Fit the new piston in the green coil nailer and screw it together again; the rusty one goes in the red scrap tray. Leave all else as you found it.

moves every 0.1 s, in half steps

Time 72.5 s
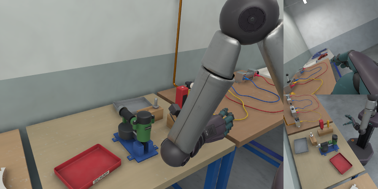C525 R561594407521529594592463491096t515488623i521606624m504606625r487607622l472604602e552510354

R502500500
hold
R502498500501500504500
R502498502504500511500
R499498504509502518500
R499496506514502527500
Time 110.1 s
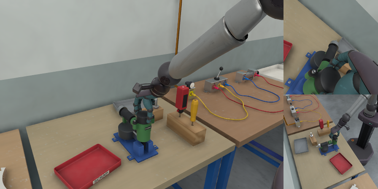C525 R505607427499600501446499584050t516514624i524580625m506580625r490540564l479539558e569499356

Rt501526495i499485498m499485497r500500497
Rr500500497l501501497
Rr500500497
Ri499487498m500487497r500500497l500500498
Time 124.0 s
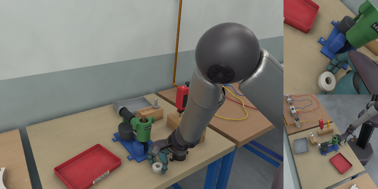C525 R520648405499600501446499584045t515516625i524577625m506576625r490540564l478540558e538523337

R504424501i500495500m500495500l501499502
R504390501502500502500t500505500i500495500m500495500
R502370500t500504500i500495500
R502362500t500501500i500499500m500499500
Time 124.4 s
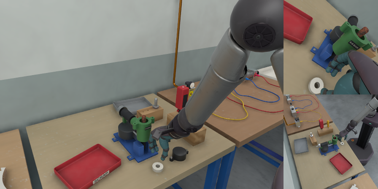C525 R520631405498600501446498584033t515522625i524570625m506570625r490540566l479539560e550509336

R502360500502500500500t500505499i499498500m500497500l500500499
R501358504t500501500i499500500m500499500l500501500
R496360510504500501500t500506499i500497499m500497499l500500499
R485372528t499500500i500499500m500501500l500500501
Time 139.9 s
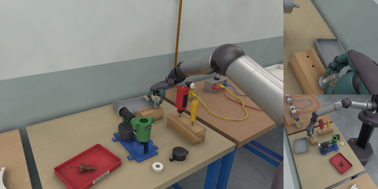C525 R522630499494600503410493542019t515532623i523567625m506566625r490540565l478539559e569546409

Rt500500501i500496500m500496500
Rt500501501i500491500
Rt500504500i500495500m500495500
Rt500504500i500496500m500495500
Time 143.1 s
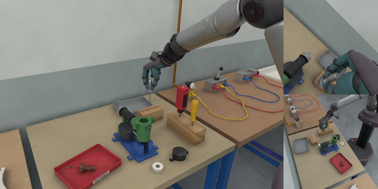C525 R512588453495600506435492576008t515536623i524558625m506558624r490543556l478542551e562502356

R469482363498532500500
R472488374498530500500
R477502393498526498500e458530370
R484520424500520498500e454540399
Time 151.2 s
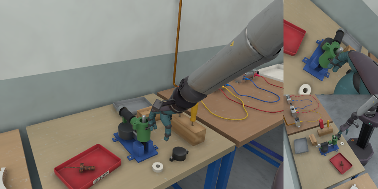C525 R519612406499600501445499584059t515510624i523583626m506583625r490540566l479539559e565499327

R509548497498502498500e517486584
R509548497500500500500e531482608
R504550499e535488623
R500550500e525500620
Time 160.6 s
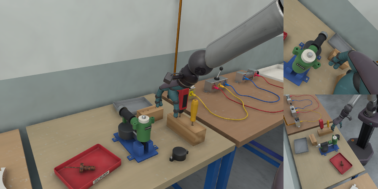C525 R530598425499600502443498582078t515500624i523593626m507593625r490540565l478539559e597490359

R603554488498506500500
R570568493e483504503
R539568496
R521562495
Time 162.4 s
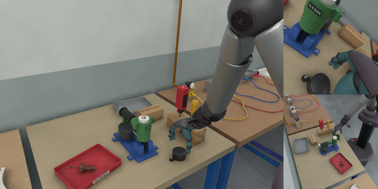C525 R542636423499600501445499584078t515500624i523593626m507593625r490540566l478539559e557508360

R503536496t500509501i500497500m500496500r500500499l500501499
R503552496t500503500i500499500m500498500r499500500l501500500
R502552498t500510500i500495500m500494500r500500499l501501499
R504544499t500501500i500499500m500498500r500500501l500500501
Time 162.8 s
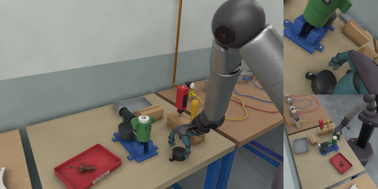C525 R542643423499600501445499584069t515506625i523591626m507590625r490540565l479539559e551514362

R504534501t500497500m500501500l500500501
R502520500
R502510500m500502500
hold
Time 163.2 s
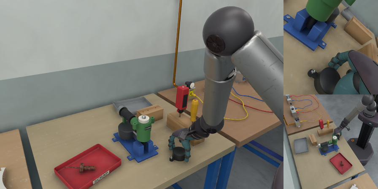C525 R543647423499600501445499584071t515504625i523590626m507590625r490540566l479539560e547518364

Rt500504500i500495500m500494500
Rt500510500i500489500m500488500
Rt500510500
Rt500508500i500496500m500495500
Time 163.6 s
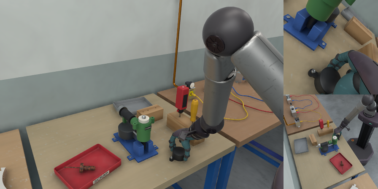C525 R543648423499600501445499584054t515512625i523581626m507580625r490540566l479539560e547518364

Rt500498500
Rt500505499i500497499m500496499r500500499l500500499
Rt501513498i500493499m500492498r500500497l500500497
Rt501520497i499490499m499490498l501500497
Rt501518498r500500497
Rt501520497i499489499m500488498r500500497l501501497
hold
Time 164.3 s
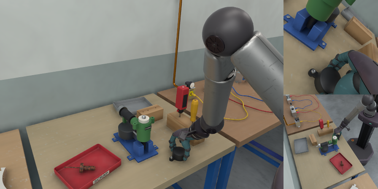C525 R543648423499600501445499584051t515513624i523579625m506579625r490540562l479539556e547518364

Rr500500497
Rt501519498i499491499m500490498r500500497l500500498
Rt500517498l500500498
Rt500516498i499492499m500491498r500501497l500500498
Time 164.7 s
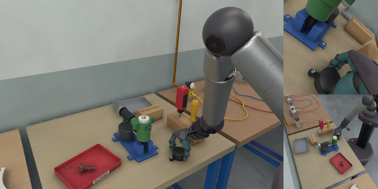C525 R543648423499600501445499584051t515513624i524578625m507578625r490540559l479540553e547518364

R502478498t500514498i499493499m500492498l500501498
R502442498
R502402500t501513499i500494500m500493499r499501499l500501499
R502372500l500501499
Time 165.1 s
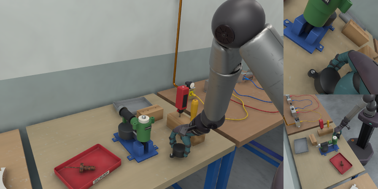C525 R542643423499600501445499584051t515512624i524578625m507578625r490541557l479541551e553511362

R502364500t501515498i499494499m500492498r499501499
R502370500t501514499r500502499
R502382498t501512499m499493498
R500402500500500500500
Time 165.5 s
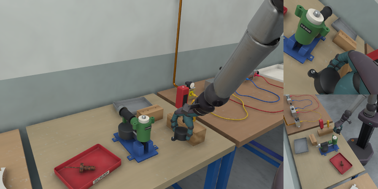C525 R542620423499600500445499584051t515512625i523578625m506578625r490543556l478542550e578495356

R497420504t501516498m500493498
R495434505t500518498i500493499m500492498
R493442503i500492499
R492446499
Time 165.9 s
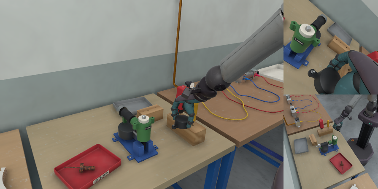C525 R542608423499600501446499584051t515512624i524578625m506578625r490543556l478542550e597490357

R486446498t501516498i499493499
R463446502
R434446506
R399460510t501515498
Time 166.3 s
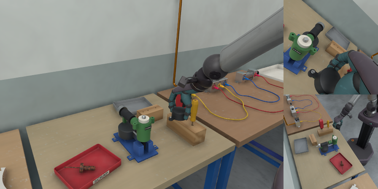C525 R537599424499600501446499584051t515512624i524578625m506578625r490543556l478542550e603489357

R374478512
R362492514
R366502515
R391512511
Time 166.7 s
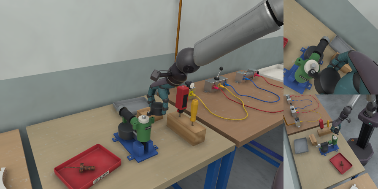C525 R516597426499600500445500584051t515512624i524578625m506578625r490543556l478542550e593493365

R424520508502502502500
R459516503
R484508501
hold
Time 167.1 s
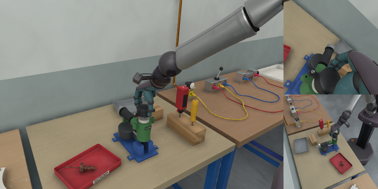C525 R505600428499600500446499584051t515512624i524578625m506578625r490543556l478542550e586497369

hold
hold
hold
R502512498500500498500
R502524498
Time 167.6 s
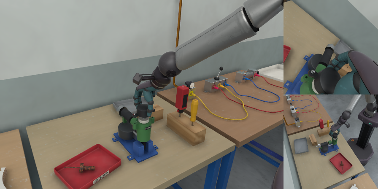C525 R505600428499600501446499584051t515512624i524578625m506578625r490543556l478542550e585497369

R502534498
R502532498500500498500
R502526498
R502520500
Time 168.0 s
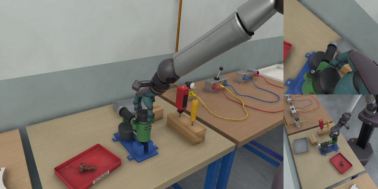C525 R505606427500600501446499584051t515512624i524578625m506578625r490543556l478542550e582498370

hold
hold
hold
Rt501517498
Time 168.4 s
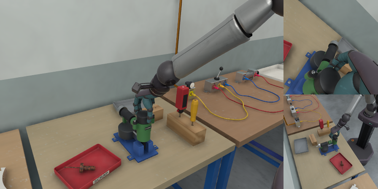C525 R505607428500600501446499584051t515512624i524578625m506578625r490543556l478542550e581499371

hold
hold
R502502498t500509500i500497500m500496500
Rt500499500i500499500m500499500
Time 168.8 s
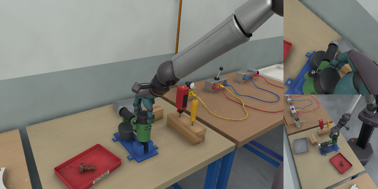C525 R505607428500600501446499584051t515512624i524578625m506578625r490543556l478542550e581499371

Rt500498500i500502500m500502500
Rt500496500i500504500m500504500
Rt500493500i500510500m500510500r500499502l500499501
Ri500509500m500509500r500496504l501498505
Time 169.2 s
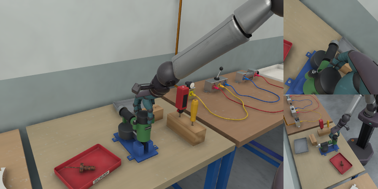C525 R505608427500600501446500584060t515507624i524582625m506582625r490543556l478542551e580499371

Rt500498500i500506500r500499505l500499504
Rm500502500r500499503l501498504
R502482500t500491500i500511500m500511500r500501505l500499504
R502454500l501499504
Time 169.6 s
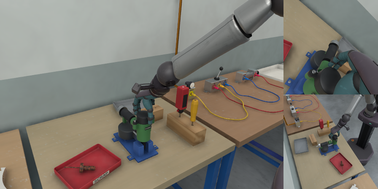C525 R505607427500600501446500584073t515503625i524591625m506591625r490541561l479539556e581499371

R502430500
R504418501r500500502
R504432499l500500501
R502456498r500499501
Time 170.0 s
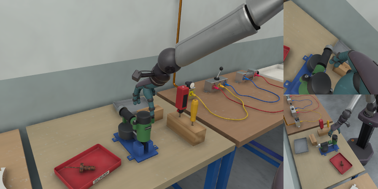C525 R505597428500600501446499584089t514495624i524599625m506599625r490541565l479539559e587496368

Rr500499501
hold
hold
hold
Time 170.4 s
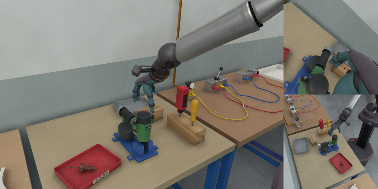C525 R505594427500600501446499584089t514495624i524599625m506599625r490540566l479539559e588495368

hold
hold
hold
hold
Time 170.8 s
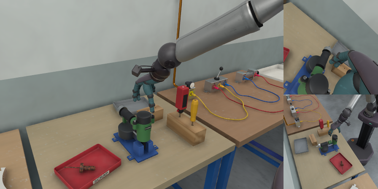C525 R505594427500600501446499584089t514495624i524599625m506599625r490540566l479539559e588495368

Rt501499500i499502500m500501500r500500502
Rt501497500i498504500m499503501r499500519l501498509
Rt500495499i498506499m499505500r498514543l500504531
Rt500495499m498506500r496550552l496531547
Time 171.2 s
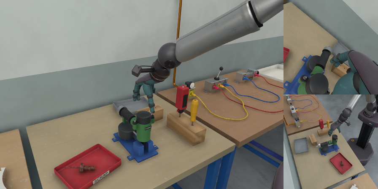C525 R505594427500600501446499584094t515492624i523602625m506601626r490538577l479537565e588495368

Rt500496499r498564536l492562534
Ri499501500r500547513l491557513
Rr501525499l497533497
Rl501512496
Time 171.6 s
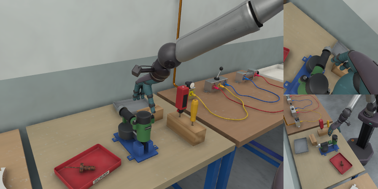C525 R505594427500600501446499584096t515488623i521606624m504606625r488601623l471598605e588495368

Rr500506499
Rl501504498
hold
Rl499503498
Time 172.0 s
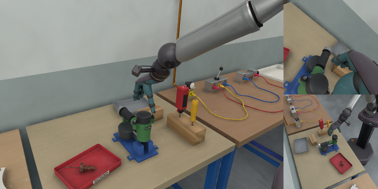C525 R505594427500600501446499584096t515488623i521604625m504606625r488607622l472603603e588495368

hold
hold
hold
hold
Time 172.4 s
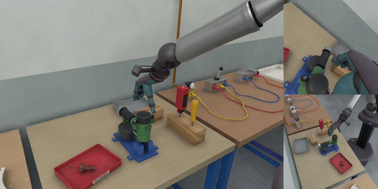C525 R505594427500600501446499584096t515488623i521604625m504606625r488607622l473601604e588495368

hold
hold
hold
hold
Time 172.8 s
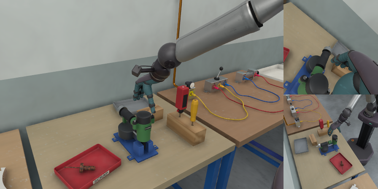C525 R505594427500600501446499584096t515488623i521604625m504606625r488607622l473601604e588495368

Ri499501499m500488500r500495501
Ri497501499m500464491r500471499l500488504
Ri495502499m501445469r501440477l504457500
Rm502453456r502441451l507440475
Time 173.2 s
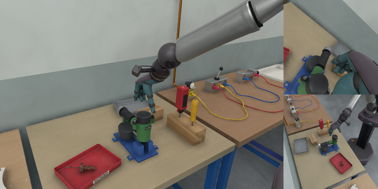C525 R505594427500600501446499584083t515488623i518602625m504569615r488574619l474585610e588495368

Rm502475464r502467450l505454454
Rm501493482r501492467l502483459
Rm500498493l500499478
Rm500499494r500499496l500500492
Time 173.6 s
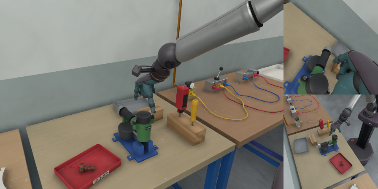C525 R505594427500600501446499584072t515488623i516606624m506544579r490541568l478539564e588495368

Rr500500498l501500496
R502500500e488498488
Re480496476
Re473496467
